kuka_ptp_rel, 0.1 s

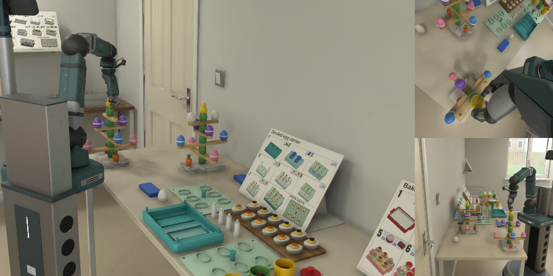R joints -23 8 95 77 143, 494 194 309, 30 52 -80, -39 -70 -60, 20, tips 16 22 124, 16 68 125, 7 45 64. Torso joints 576. Base. Camera -1127 -1309 745, 83 49 -27, 52 -86 3

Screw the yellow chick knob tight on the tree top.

PTP_REL {A1 -0.61, A2 0.12, A3 -0.07, A4 0.03, A5 7.21}
GRIP(4.4)
SET_index({index_x 0.5, index_y -1.1, index_z -0.5})
